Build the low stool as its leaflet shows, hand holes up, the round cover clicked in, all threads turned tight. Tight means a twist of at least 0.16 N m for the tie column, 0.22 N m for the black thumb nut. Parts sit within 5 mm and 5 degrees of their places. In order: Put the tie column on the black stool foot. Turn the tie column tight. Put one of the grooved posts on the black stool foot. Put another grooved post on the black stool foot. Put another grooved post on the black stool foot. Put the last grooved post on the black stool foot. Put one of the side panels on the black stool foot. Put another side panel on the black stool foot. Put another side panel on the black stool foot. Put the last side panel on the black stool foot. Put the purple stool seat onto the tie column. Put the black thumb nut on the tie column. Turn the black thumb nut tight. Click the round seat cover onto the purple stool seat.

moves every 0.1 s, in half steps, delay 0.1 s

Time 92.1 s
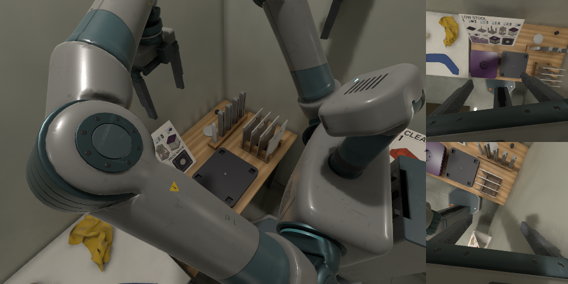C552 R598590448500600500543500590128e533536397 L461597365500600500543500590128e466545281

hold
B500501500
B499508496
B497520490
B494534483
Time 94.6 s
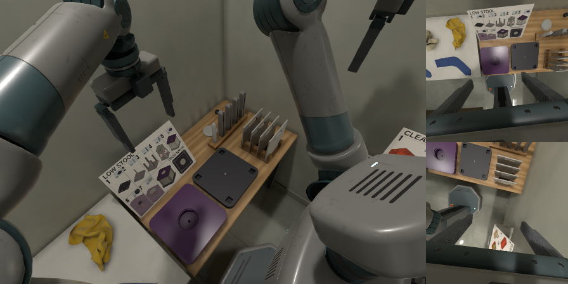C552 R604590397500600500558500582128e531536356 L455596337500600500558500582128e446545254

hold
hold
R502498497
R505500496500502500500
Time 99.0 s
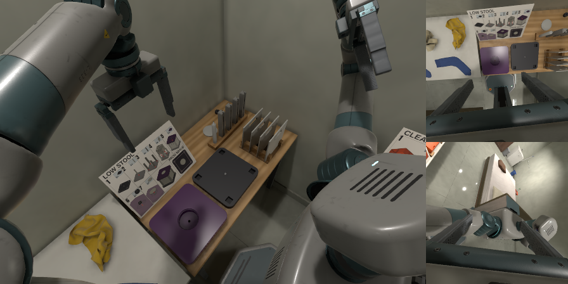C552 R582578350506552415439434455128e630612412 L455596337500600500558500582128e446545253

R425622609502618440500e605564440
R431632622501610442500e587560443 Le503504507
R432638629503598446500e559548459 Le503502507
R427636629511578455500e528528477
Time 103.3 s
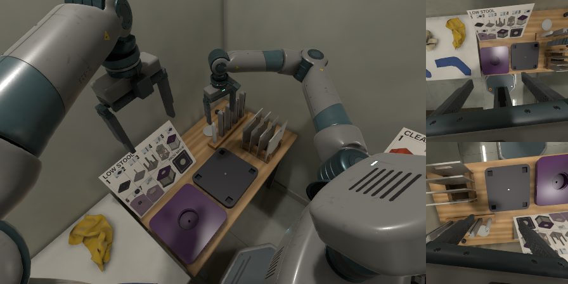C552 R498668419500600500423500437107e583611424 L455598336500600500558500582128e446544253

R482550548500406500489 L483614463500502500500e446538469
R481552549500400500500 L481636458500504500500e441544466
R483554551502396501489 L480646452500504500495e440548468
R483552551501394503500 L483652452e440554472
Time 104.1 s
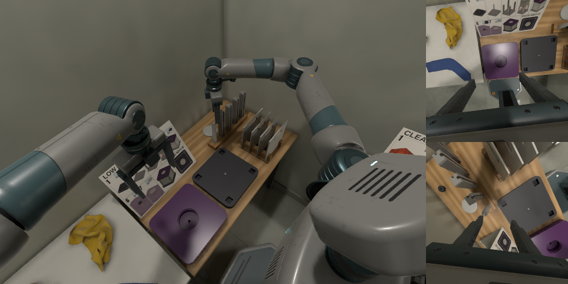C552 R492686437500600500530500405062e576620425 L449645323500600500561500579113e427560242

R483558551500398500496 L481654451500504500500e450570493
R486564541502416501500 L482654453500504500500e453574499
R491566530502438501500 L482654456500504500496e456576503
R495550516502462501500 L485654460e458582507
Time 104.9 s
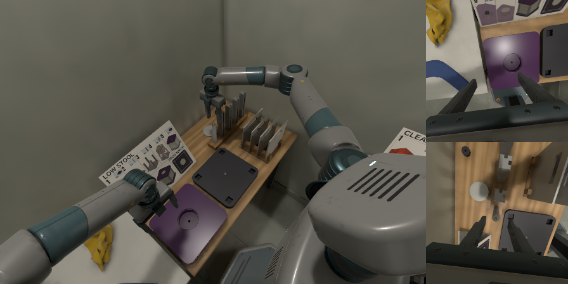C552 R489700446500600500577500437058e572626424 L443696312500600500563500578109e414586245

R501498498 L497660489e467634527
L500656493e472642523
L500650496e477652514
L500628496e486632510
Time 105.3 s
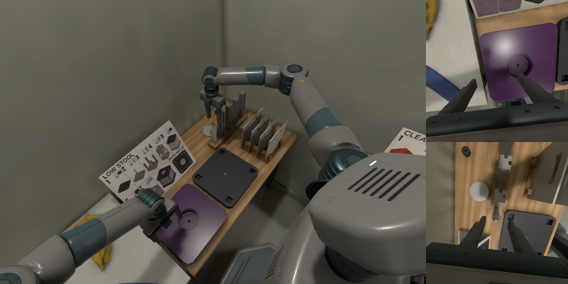C552 R489700446500600500577500437058e572626424 L443722311500600500564500577109e409607249

L500600496
L500560496
L501528498
L501508498
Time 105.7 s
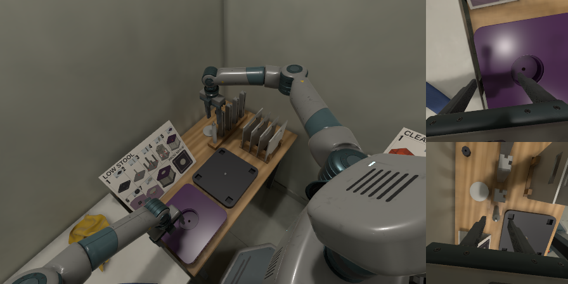C552 R489700446500600500577500437058e572626424 L443735310500600500564500577109e408620249

L501500498500500500500
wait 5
L500498496
hold
hold
R499520497
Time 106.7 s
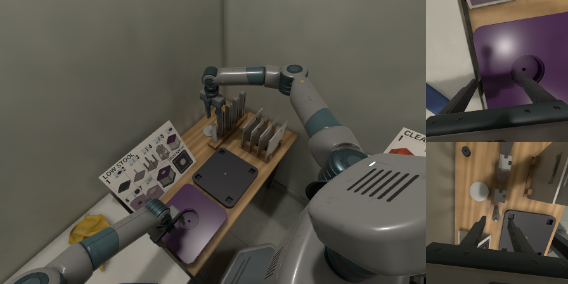C552 R489700446500600500577500437058e572626424 L443735310500600500564500577109e408620249

R499548497
R499580497
R498596499e482538496
R498596499
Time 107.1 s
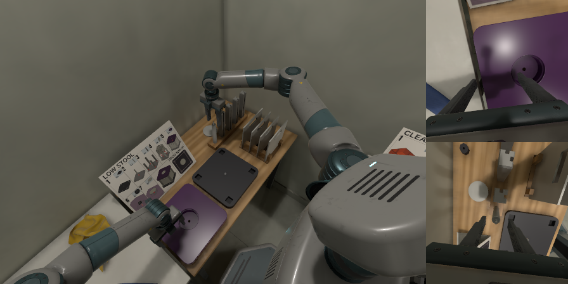C552 R489707446500600500577500437058e571629424 L443735310500600500564500577109e408620249

R499584497
R499554497
R502528497502500501460
R499506497502500501460
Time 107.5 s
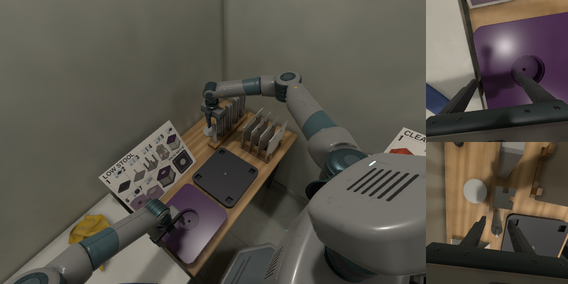C552 R488721446500600500577499437058e569634424 L443735310500600500564500577109e408620249

R502500497500500500460
R502498497500500500472
R501494498
R501472498
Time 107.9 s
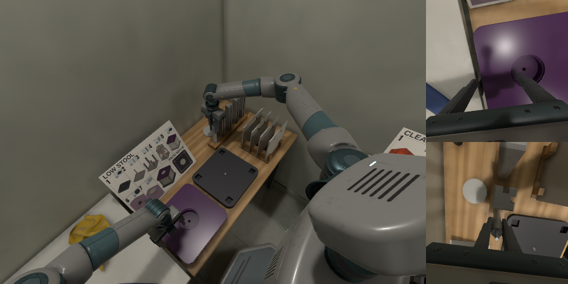C552 R488722446500600500577500437024e569635424 L443735310500600500564500577109e408620249

R500446496500498500500
R503418488500490500500
R506406475500474500500
R511424455498446499500
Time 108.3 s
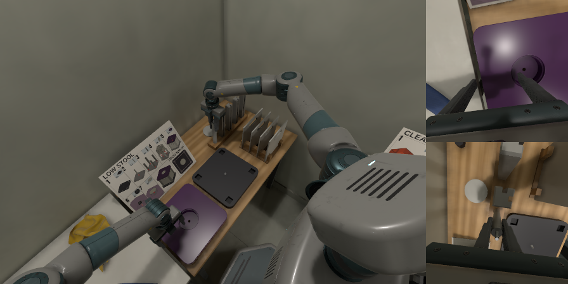C552 R488716446500600500578500438024e570632424 L443735310500600500564500577109e408620249

R515452434498420499500
R519478420498402499500
R520490414498394499500e521494501
R521494412498392499500e521492501
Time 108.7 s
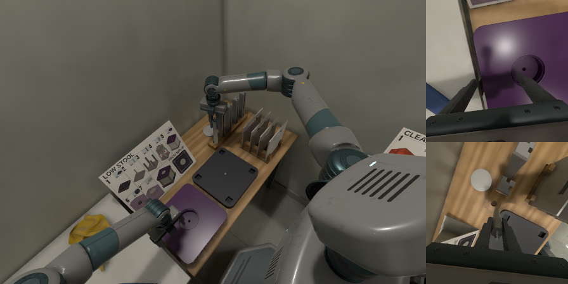C552 R491707436500600500598500478024e576628425 L443735310500600500564500577109e408620249

R521496412500392500500e516496501
R521498412500392500500e516498501
R521498412498392499500e512500500
R523498410498392499500e509496501
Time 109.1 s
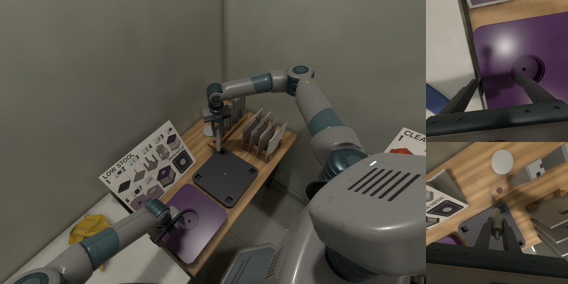C552 R494707422500600501592500538024e580627425 L443735310500600500564500577109e408620249

R523498410498390499500
R521498412498390499500
R521494412498390499500
R521496412498392499500
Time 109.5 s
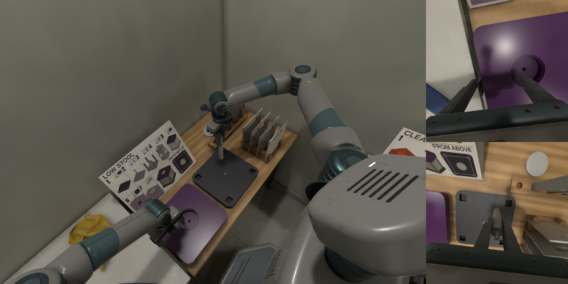C552 R498707408500600500553500585024e581627425 L443735310500600500564500577109e408620249

R521498412500392500500
R520502418500398500500e490498501
R519504424498408499500
R514504447498436499500
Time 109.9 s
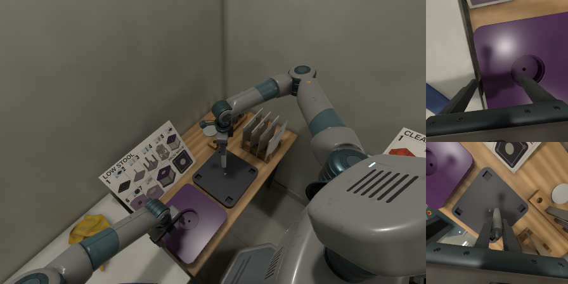C552 R501707394500600500496500600024e580627425 L443735310500600500564500577109e408620249

hold
hold
hold
hold
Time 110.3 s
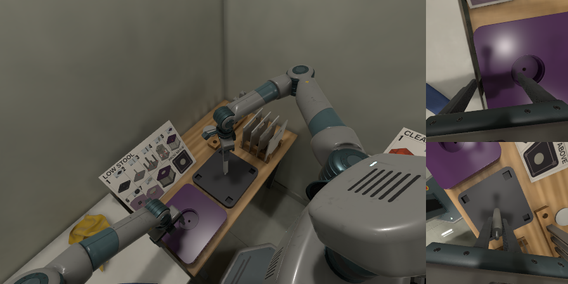C552 R502708390500600500475500597024e579627425 L443735310500600500564500577109e408620249

hold
R499500497
R498504496
R495508497
R495510497
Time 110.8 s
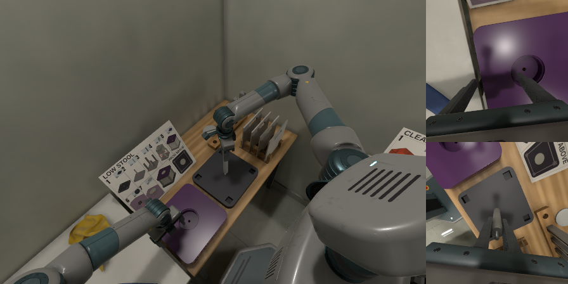C552 R502708390500600500475501597024e579627425 L443735310500600500564500577109e408620249

R498516496
R500522496
R500518496502500501500
hold
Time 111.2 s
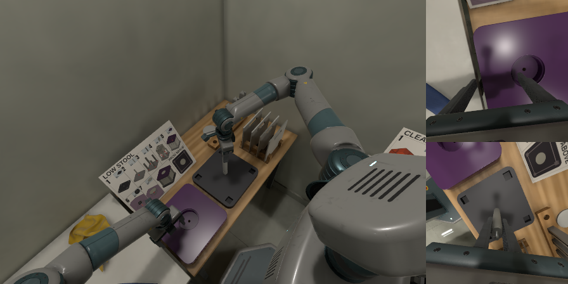C552 R502711389501600499475501597024e578629425 L443735310500600500564500577109e408620249

hold
hold
R501498498
hold
hold
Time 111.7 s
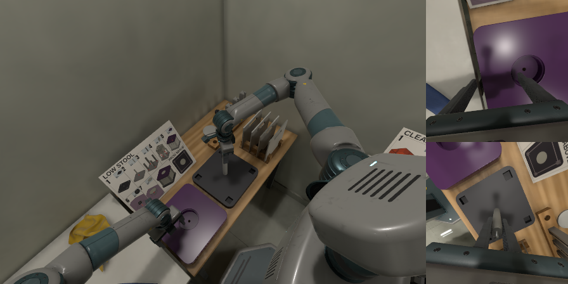C552 R502713389500600500475500597024e578629424 L443735310500600500564500577109e408620249

hold
R501498498
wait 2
R501504498
R504508498500508500500
R504508498502546501500
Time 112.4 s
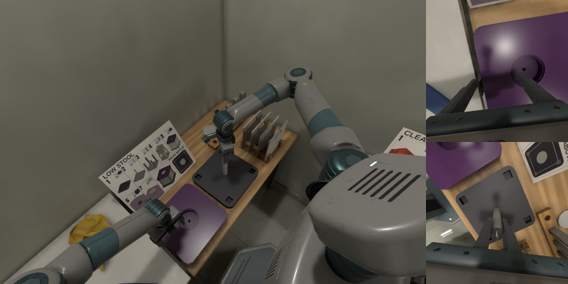C552 R502713390500600500475500597024e578630424 L443735310500600500564500577109e408620249

R502504497502590501500
R501502498500624500500e494508499 L501498498
R501502498500638500500
R501502498500644500500
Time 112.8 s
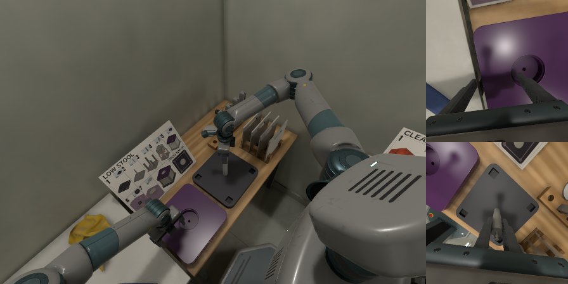C552 R502714389500600500532500595024e578631424 L443735310500600500564500577109e408620249

R501502498500646500500
R501502498500648500500
R501502498500648500500e498510499
R501502498500648500500
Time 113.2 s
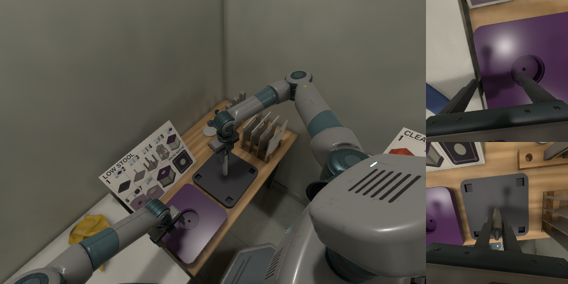C552 R502714390500600500591500541024e579633424 L443735310500600500564500577109e408620249

R501502498500648500500
R501502498500648500500
R499502497500648500500e498512499
R499502497500648500500
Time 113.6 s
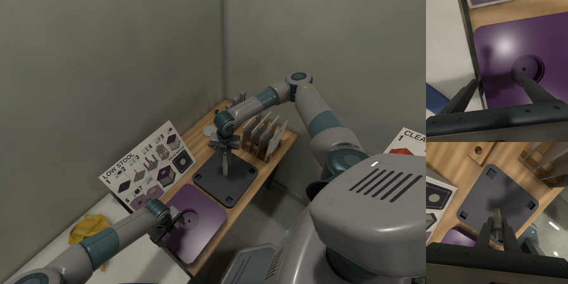C552 R502714390500600500592500461024e579635424 L443735310500600500564500577109e408620250

R499502497502646501500
R499502497502646501500
R499502497500648500500e498510499
R499502497500648500500
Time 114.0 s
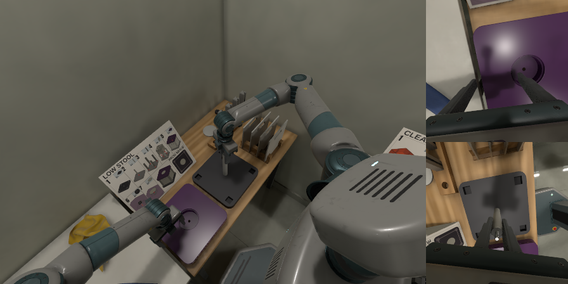C552 R502714389500600500544500410024e580636424 L443735310500600500564500577109e408620250

R499502497500648500500
R498502499500648500500
R498502499500648500500e498512499
R498502499500648500500
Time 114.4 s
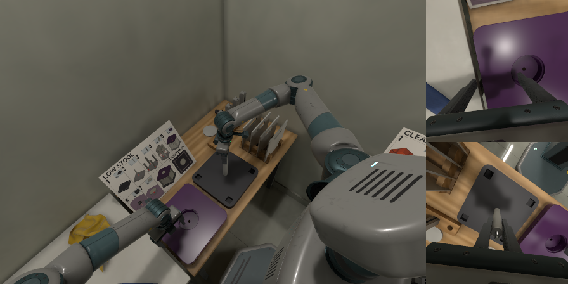C552 R502714389500600500455500411024e580638424 L443735310500600500564500577109e408620250

R498502499500646500500
R500502500500646500500
R500502500500648500500e495512497
R500502500501648498500
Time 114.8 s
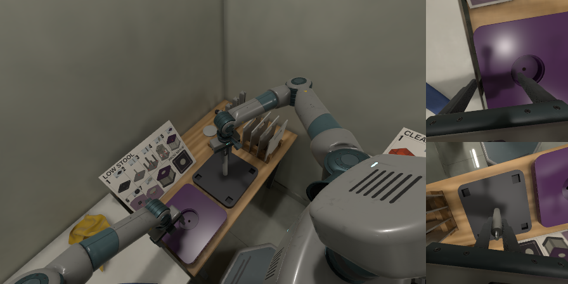C552 R502714389500600500407500462024e580640423 L443735310500600500564500577109e408620249

R500502500501648498500
R500502500500648500500
R500502500500640500500e495512497
R500502500501602498500
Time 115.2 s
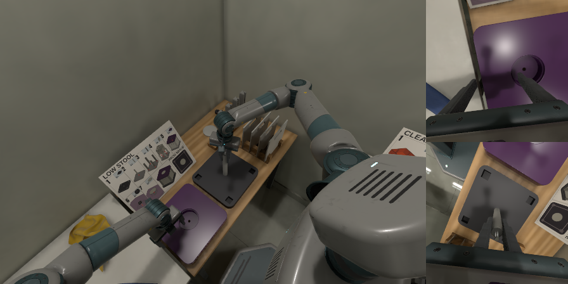C552 R502714389500600500409500543024e580642423 L443735310500600500564500577109e408620249

R500502500501558498500
hold
hold
hold
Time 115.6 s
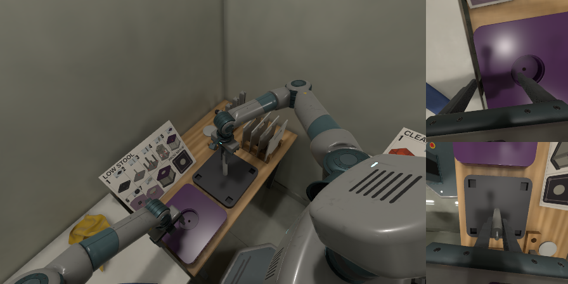C552 R502714389500600500429500571024e580642423 L443735310500600500564500577109e408620249

hold
R503502499500500500513
hold
R501500498
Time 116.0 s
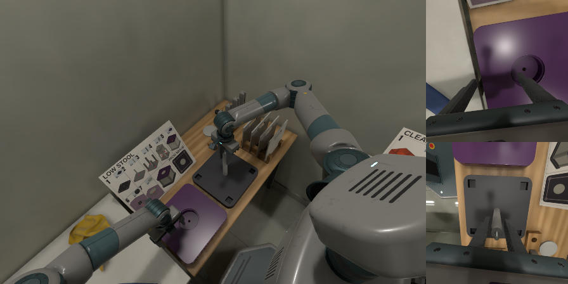C552 R502714390500600500429500571037e580643423 L443735310500600500564500577109e408620249

hold
R500496496501476498500
R500498496500432500500
R499498497500390500500
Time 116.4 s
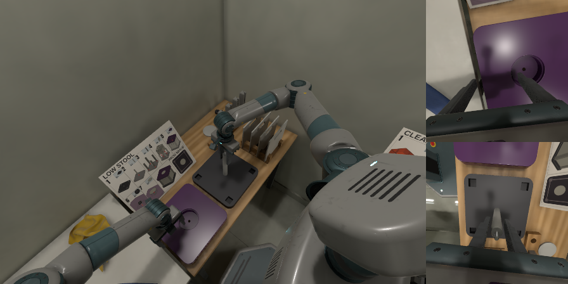C552 R502714389500600500421500562037e580642423 L443735310500600500564500577109e408620249

R501498498500364500500e496488502
R501498498500354500500
R501498498500352500500
R501498498500352500500
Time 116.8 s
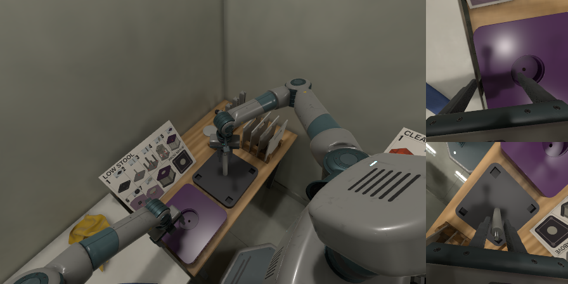C552 R502715390500600500401500488037e580641423 L443735310500600500564500577109e408620249

R499496497500352500500e493484503
R499496497500352500500
R500496496500352500500
R502498497500352500500
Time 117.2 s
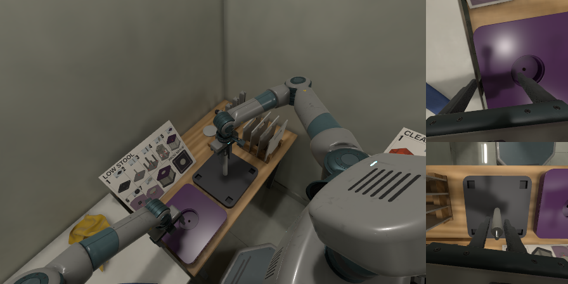C552 R502714390500600500442500419037e579638424 L443735310500600500564500577109e408620249

R502498497500352500500
R501498498500352500500e494488501
R501498498498352499500
R499498497498350499500
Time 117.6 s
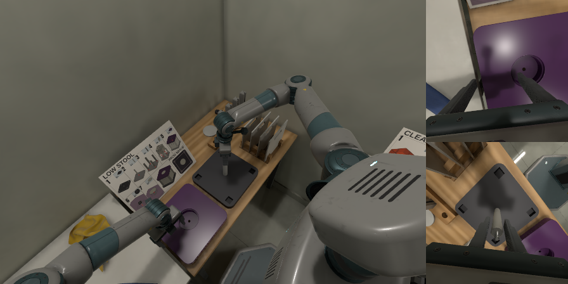C552 R502714389500600500511500401037e580638424 L443735310500600500564500577109e408620249

R499498497498350499500
R501498498500352500500e494488501
R501496498500352500500
R501496498500352500500
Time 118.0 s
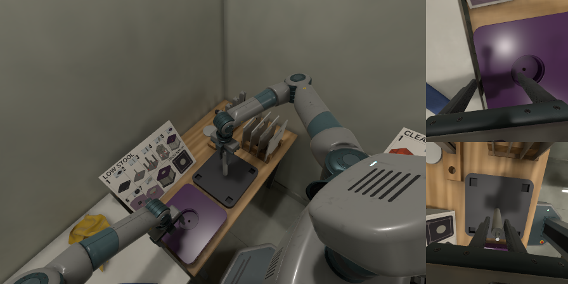C552 R502714390500600500581500442037e579636424 L443735310500600500564500577109e408620249

R500498496500352500500
R499498497498352499500e496490502
R499498497498352499500
R501496498500352500500
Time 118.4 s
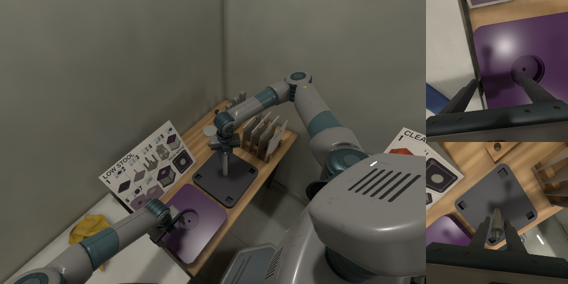C552 R502714390500600500595500531037e579633424 L443735310500600500564500577109e408620249

R502498497500350500500e494486501
R502498497500376500500
R501498498500420500500
hold
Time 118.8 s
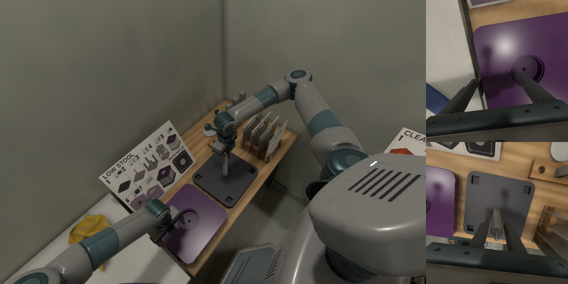C552 R502714389500600500555500583037e579632424 L443735310500600500564500577109e408620249

hold
hold
hold
R500498496500500500482
